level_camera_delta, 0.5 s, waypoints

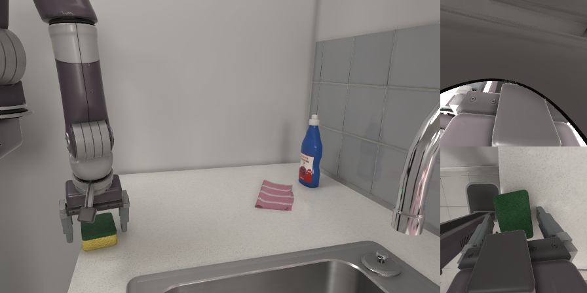R -250 323 569, -14 94 32, 90 -1 43, 94. L -670 58 813, 0 100 0, 96 0 27, 94. Camera 347, 0 24 97, 100 -2 0

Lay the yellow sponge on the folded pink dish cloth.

R500503500500500500460 L500500500500500500500
